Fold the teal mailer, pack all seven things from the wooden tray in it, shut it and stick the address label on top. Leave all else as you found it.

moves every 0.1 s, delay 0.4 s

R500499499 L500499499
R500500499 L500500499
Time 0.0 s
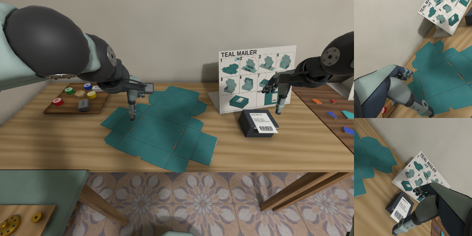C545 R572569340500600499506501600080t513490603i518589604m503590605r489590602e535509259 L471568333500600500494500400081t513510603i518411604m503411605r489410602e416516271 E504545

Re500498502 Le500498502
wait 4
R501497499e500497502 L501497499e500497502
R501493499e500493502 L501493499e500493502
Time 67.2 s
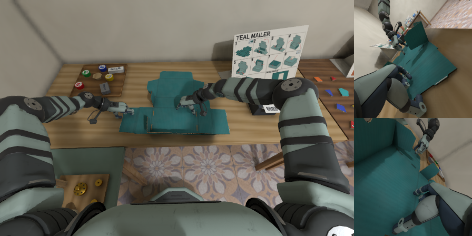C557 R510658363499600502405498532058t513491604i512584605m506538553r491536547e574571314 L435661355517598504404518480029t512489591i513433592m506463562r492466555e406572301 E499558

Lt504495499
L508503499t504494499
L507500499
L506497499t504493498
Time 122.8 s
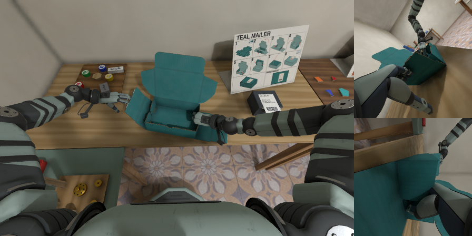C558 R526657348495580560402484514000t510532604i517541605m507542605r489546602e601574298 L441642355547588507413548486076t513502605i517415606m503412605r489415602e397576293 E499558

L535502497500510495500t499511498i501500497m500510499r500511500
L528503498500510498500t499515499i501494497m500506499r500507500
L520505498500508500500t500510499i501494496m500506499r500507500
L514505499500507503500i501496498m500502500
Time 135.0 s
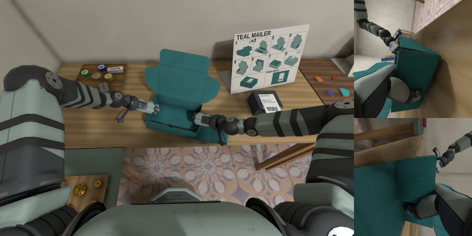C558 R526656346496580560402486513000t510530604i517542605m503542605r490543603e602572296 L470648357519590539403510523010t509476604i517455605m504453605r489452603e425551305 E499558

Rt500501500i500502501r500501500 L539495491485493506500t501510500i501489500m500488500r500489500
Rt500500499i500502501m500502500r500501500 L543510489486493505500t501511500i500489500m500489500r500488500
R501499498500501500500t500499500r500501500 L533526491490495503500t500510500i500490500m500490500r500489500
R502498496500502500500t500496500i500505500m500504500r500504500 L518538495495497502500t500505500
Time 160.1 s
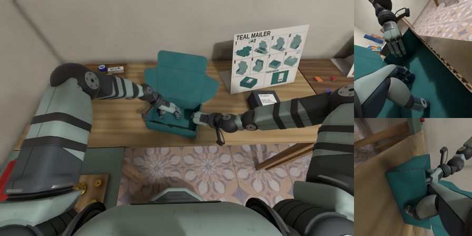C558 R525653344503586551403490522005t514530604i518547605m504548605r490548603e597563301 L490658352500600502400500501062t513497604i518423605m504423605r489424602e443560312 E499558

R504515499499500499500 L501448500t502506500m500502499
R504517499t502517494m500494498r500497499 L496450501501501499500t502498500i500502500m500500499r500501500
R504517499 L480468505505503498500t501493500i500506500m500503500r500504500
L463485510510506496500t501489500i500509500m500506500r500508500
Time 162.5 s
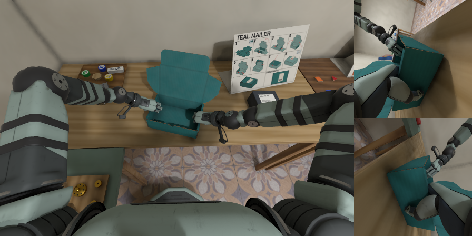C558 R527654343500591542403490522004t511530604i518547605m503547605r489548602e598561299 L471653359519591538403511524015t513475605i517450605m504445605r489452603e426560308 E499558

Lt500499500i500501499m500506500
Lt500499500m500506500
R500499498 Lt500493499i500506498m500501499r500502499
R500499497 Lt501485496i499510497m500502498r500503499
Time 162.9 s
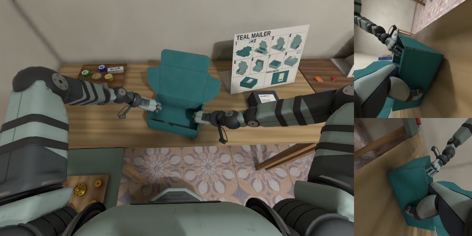C558 R527654343500591542403490522004t511530603i519547605m503547605r489548602e598561299 L471653359519591538403511524010t513475604i518455606m504452606r489453603e426560308 E499558

Lt502479493i499513495m500503497r501503499
Lt502480492m500504497r501503499
Lt502479492i497514494m500506497
hold
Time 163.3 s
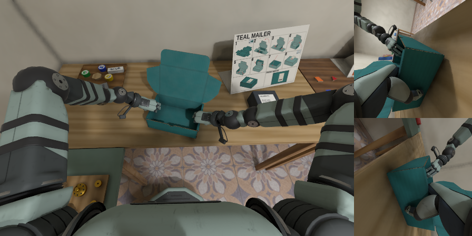C558 R527654343500591542403489522004t511530603i519547605m503548605r489548602e598561299 L471653359519591538403511524006t512474605i518457606m503455605r489454602e426560308 E499558

R498497499500499500500t501516494i498488495 L497498497i494514494m501505498
R494492500500498500500 L493493495500498500500
R487490502500495500500 L486490490500495499500
R478492504500491500500 L477491485500491499500
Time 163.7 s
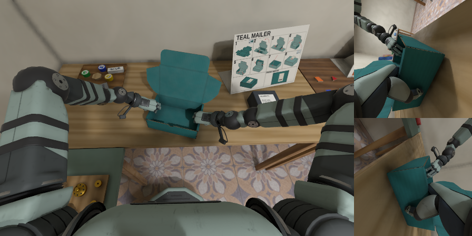C558 R527653342500591542403489522004t511530603i519547605m503548605r489548602e598561299 L471653359519591538403511524005t513474604i522458605m503456605r490455602e426560308 E499558

R472494505500488500500 L470494481500488500500
R470496506500487501500e479501513 L469496480500487500500
R469497506500486501500e476505514 L470498479500487500500
R468498506500486500500e474504514 L471499479500487499500t504478492i499513494m500504498
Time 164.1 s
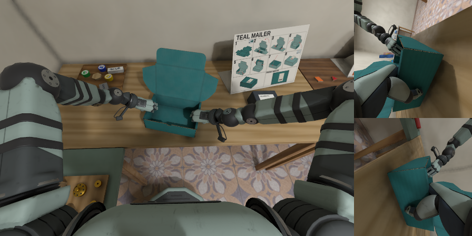C558 R519650344496591542401490512004t511530604i518546605m503547605r489548602e594559301 L463650355515591539401511513005t512474604i517458605m504456605r490455602e421554305 E499558

R467498506500487500500e472506514 L471498479500487499500
R465499506500486500500 L471498479500487500500
R465499506501486501500 L472499479500487500500i499511496m500503499
R464499505500486501500 L472499479500486500500
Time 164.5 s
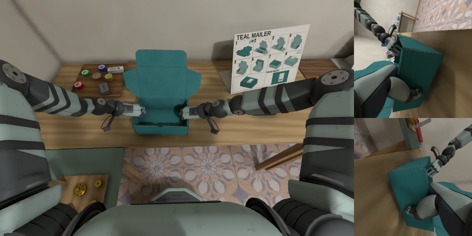C558 R508649347488591540401490493004t511529604i518546605m503547605r489547602e584559307 L450649347508591542401511495005t512475605i517459605m504457605r490455602e412548299 E499558

R469499504500488500500 L477499482500489499500
R484499501 L490499491500495499500
R496499499500498501500 L500498498
hold
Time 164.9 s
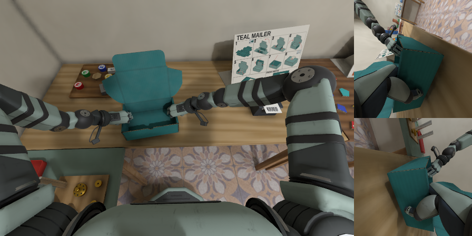C558 R491650350479591536405490471004t510529604i518545605m503546605r489547602e571562312 L435650337498591542405510472005t512475605i517459605m504457605r490455602e404545291 E499558

L504498500501500500500
hold
hold
B502500499
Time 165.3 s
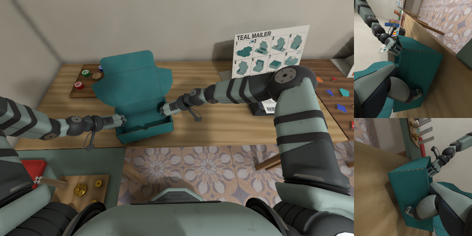C558 R489650350478591535406489468004t510529604i518545605m503546605r489547602e567563313 L433650336497591542405511470005t512475605i517459605m504457605r490455602e402544289 E499558

B507500495
R500499499 B515500488
B525501482
L504500503 B533501476
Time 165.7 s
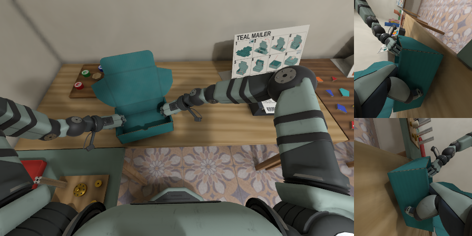C558 R489650351478591535406489468004t510529604i518545605m503546605r489547602e567563313 L433649336497591542405511469005t512475605i517459605m504457605r490455602e402545289 E499558

B539500472
B544500468
B547500465
B549500463
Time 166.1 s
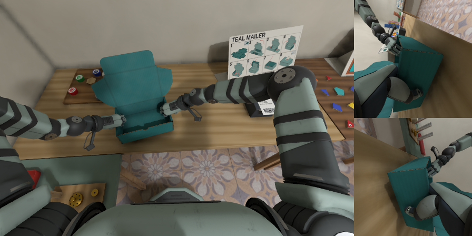C558 R488650351478591535406489468004t510529604i518545605m503546605r489547602e566563312 L433650337497591542405511469005t512475605i517459605m504457605r490455602e401545287 E499558

B550500463
B549500464
Lt505476491i500510496m500502499 B546500466
Rt501518493i499490496m501496498r500499500 B542501469
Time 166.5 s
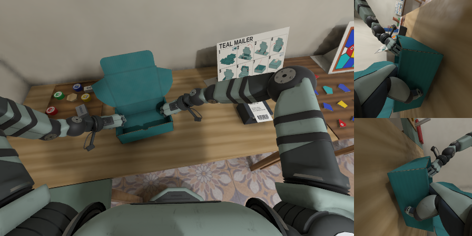C558 R489650351478591535406489468004t510529604i518545605m503546605r489547602e567563313 L433650336497591542405511469005t512475605i517459605m504457605r490455602e402545289 E499558

B536501473
B529500478
B522500484
B513501490
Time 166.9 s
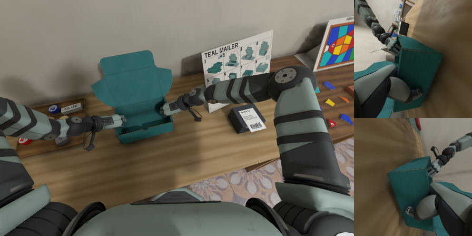C558 R488650350478591535406489468004t510529604i519545605m504546605r489547603e566563311 L433650335497591542405511469005t514475605i520459605m504457605r490455602e401544285 E499558

hold
hold
hold
hold
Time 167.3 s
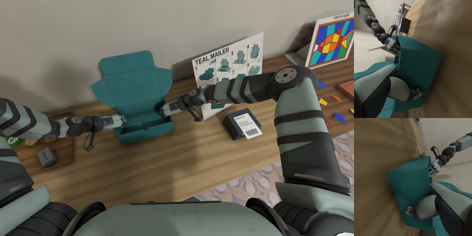C558 R488650349478591535406489468004t510529604i519545605m504546605r489547603e567562312 L433650335496591542405511469005t514475605i520459605m504457605r490455602e401544288 E499558

hold
hold
hold
hold
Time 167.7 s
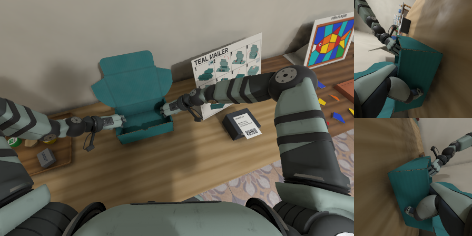C558 R488649350478591535406489468004t510529604i519545605m504546605r489548603e567563313 L433649336497591542405511469005t514475605i520459605m504457605r490455602e402544290 E499558

hold
hold
R490499492501495501500 L496498487500496499500i496511496
R480499486501491501500 L488498473500492499500
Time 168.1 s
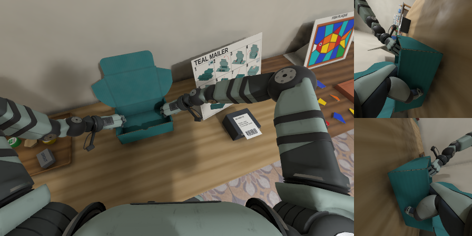C558 R488650350478591535406489468004t510529604i519545605m504546605r489547603e567563313 L433650336497591542405511469005t514475605i520459605m504457605r490455602e402544289 E499558

R475498483501490501500 L485498466500491499500
R474498482500489500500 L485499466501490499500
R474500482500489500500 L487500466501490500500
R474502482500489501500 L488500467500490500500
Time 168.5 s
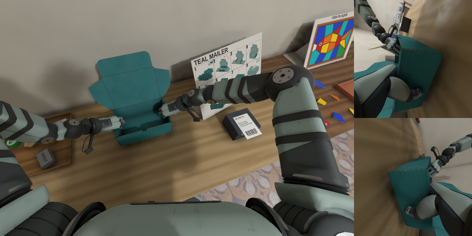C558 R483650347474591534409489460004t510529604i519545605m504546605r489547603e564563313 L429650328494591541408511462005t513475605i518458605m503456605r490455602e398544285 E499558

R475503482500489501500 L489501467500490500500
R476504482500490501500 L490503469501491500500i499510496
R482506486500493501500 L493506479501494499500
R490508491500496500500t501515495i498493497m500498499 L497507489500497499500t503482494i500508497
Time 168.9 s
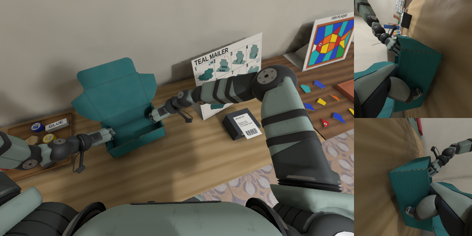C558 R472650340469590530416489446004t510528604i519545605m504546605r489547603e556564314 L422650313487591540415511448005t513475605i517458605m503456605r490455602e391544277 E499558

R496506494t500505499i499498499m500499500 L501504497t501494498i500503499m500501499r500501500
Rt500499500i501500500m500501500r500501500 L503501500501500500500t500501500i500499500m500499500r500499500
Ri501501500
Ri501502500m500502500r500502500 Li500497501m500498501r500498500
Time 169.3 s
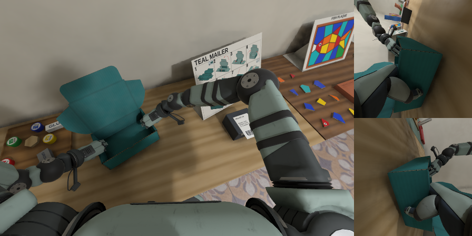C558 R466653336467591527421490439005t510528604i518545605m504546605r489547603e549567315 L419653305484591538420511441005t513475605i518458605m503456605r490455602e386549271 E499558

Rt500502499i500502500m500502500r500502500 L501499500t501498499i500494501m500498500r500498500
Rt500500499i500504500m500504500r500504500 Lt501500499i500494500m500496500r500496500
Rt501496499i500509500m500508500r500508500 Lt501502499i500490500m500491500r500492500
Rt502492499i499512500m500511500r500510500 Lt500505499i500491499m500489500r500489500
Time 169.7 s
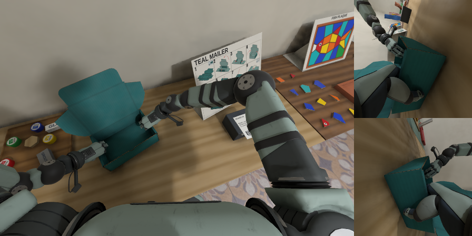C558 R465653336467590527422489439010t510524605i519546605m504547605r489548602e548567315 L419654305484591539420511441010t512479605i517459605m503455605r490454602e385550270 E499558

Rt503489500i499513501m500512501r500511500 Lt500508499i500486499m500488500r500489500
Rt502494501r500508500 Lt500507500i500487500m500490500r500490500
Rt501499501 Lt500503500
Lt500499500
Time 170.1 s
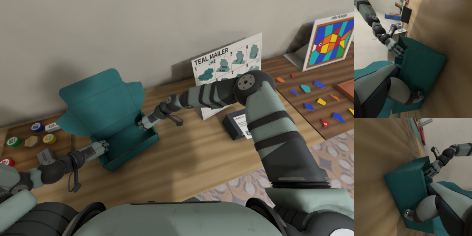C558 R465653335467590527422489439026t511518604i519556605m504557605r489558602e548567315 L419653305484591539420512441024t513483604i517448605m503445605r490444602e385550270 E499558

hold
Lt500497501
hold
hold
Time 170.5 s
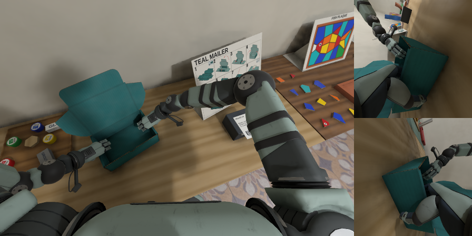C558 R465653336467590527422489439035t513515605i518563606m504563606r489564603e548567315 L419654305484591539420512441037t513486604i517437605m503437605r490437602e385550270 E499558

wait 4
L501498499
R502499499 L502498499
hold
hold
hold
